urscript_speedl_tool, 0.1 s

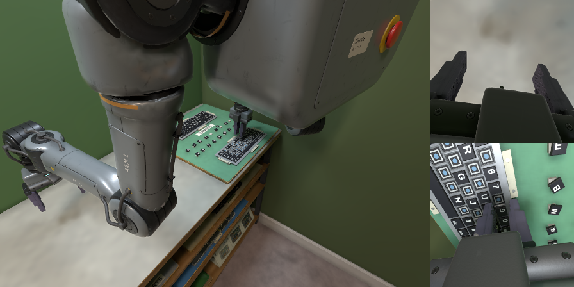R 117 559 869, 0 100 0, -78 0 63, 22. L -452 503 429, 0 100 0, 76 0 65, 94. Base. Camera 606, 0 58 81, 100 0 0

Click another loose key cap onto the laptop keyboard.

speedl(in_tool([0.037, 0.167, -0.019, -0.02, 0.06, 0.36]), a=5) # right
rq_move(196) # right
speedl(in_tool([0.000, 0.000, 0.000, 0.00, 0.00, 0.00]), a=5) # left
rq_move(0) # left
set_base([0.000, 0.000, 0.00])
